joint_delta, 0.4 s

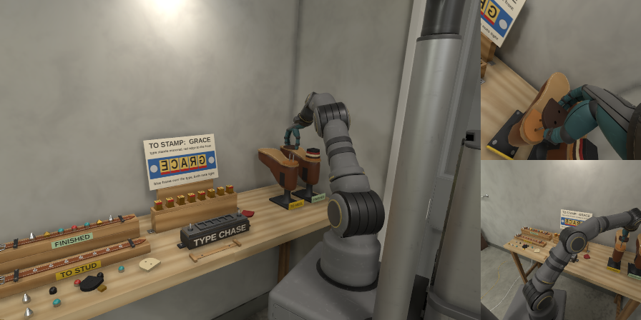R joints 42 36 -21 57 35 59 -41, 450 -428 268, 1 0 -100, 90 -43 1, 47, tips 13 11 105, 17 70 105, 3 72 105. Torso joints 494. Base. Camera -108 665 527, 58 -77 -26, -79 -61 2

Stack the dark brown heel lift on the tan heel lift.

R504495514546512468460485t499521496i500487498m500491499 B500500500
